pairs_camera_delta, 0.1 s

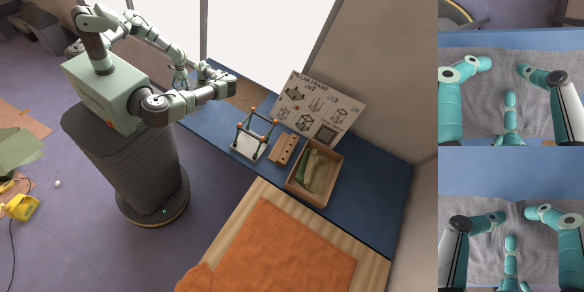R -106 -295 1429, -7 53 84, -92 30 -26, 36, tips 0 -16 144, 25 15 145, -29 16 145. L -246 -392 1475, -7 52 85, 12 -84 52, 47, tips 0 17 148, 32 -19 147, -34 -21 147. Base. Camera 1875, 7 -53 -85

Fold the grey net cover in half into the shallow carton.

R: position x=+2 y=+3 z=+2 rotation rx=-0.3 ry=+0.3 rz=+0.0 grip=-18 thumb thumb_x=+0 thumb_y=+3 thumb_z=+0 index index_x=-3 index_y=-2 index_z=-1 middle middle_x=+8 middle_y=-4 middle_z=-1 | L: position x=-2 y=+3 z=+3 rotation rx=-0.2 ry=-0.2 rz=+0.1 grip=-20 thumb thumb_x=+0 thumb_y=-8 thumb_z=-4 index index_x=-10 index_y=+6 index_z=-3 middle middle_x=+11 middle_y=+8 middle_z=-3 | base forward=+0 left=+0 turn_left=+0.0
